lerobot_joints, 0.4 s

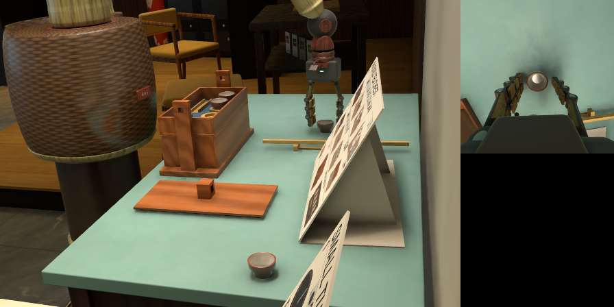R joints -29 53 41 54 0 31 -61, 607 326 819, 0 1 -100, 100 0 0, 68. Torso joints 417. Base. Camera 1029 -1159 1313, -42 84 -35, 90 42 -9
{"j1.pos": -29.3, "j2.pos": 52.8, "j3.pos": 40.6, "j4.pos": 54.4, "j5.pos": 0.5, "j6.pos": 31.4, "j7.pos": -60.9, "grip.pos": 52, "t1.pos": 417.4, "forward.pos": 0.0, "left.pos": 0.0, "turn_left.pos": 0.0}

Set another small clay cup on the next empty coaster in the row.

{"j1.pos": -29.3, "j2.pos": 52.9, "j3.pos": 40.6, "j4.pos": 54.4, "j5.pos": 0.4, "j6.pos": 31.4, "j7.pos": -61.1, "grip.pos": 32, "t1.pos": 417.4, "forward.pos": -0.1, "left.pos": 0.0, "turn_left.pos": 0.0}
